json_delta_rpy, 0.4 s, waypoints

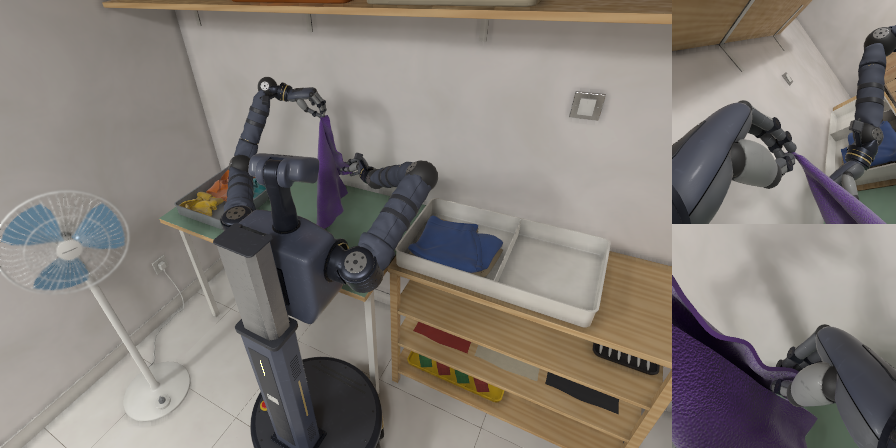R 598 166 1028, -5 91 -41, 97 15 20, 0, tips 15 39 125, 22 53 126, 3 50 126, -13 47 122, -27 49 109. L 549 211 1268, 18 -56 -81, -25 77 -59, 0, tips 15 -42 122, 23 -56 125, 6 -50 123, -10 -43 56, -22 -42 51. Base. Camera -640 -687 1880, 64 48 -60, 54 -84 -9

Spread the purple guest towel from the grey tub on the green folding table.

{"right": {"position": {"x": 2.3, "y": -26.0, "z": 8.5}, "rotation": {"roll": -6.0, "pitch": -10.0, "yaw": 8.9}, "thumb": {"thumb_x": 1.4, "thumb_y": 18.8, "thumb_z": -7.1}, "index": {"index_x": -1.2, "index_y": -9.2, "index_z": -3.3}, "middle": {"middle_x": 0.8, "middle_y": -5.6, "middle_z": -2.7}, "ring": {"ring_x": 0.0, "ring_y": -0.1, "ring_z": 0.0}, "little": {"little_x": 0.1, "little_y": 0.0, "little_z": 0.0}}, "left": {"position": {"x": 3.1, "y": -0.7, "z": -4.3}, "rotation": {"roll": 0.0, "pitch": 0.1, "yaw": 1.3}, "thumb": {"thumb_x": 0.9, "thumb_y": -5.7, "thumb_z": -1.9}, "index": {"index_x": -0.9, "index_y": 5.0, "index_z": -1.9}, "middle": {"middle_x": -0.3, "middle_y": 0.1, "middle_z": -0.3}, "ring": {"ring_x": -0.1, "ring_y": 0.2, "ring_z": 0.0}, "little": {"little_x": 0.6, "little_y": 0.0, "little_z": 0.2}}}
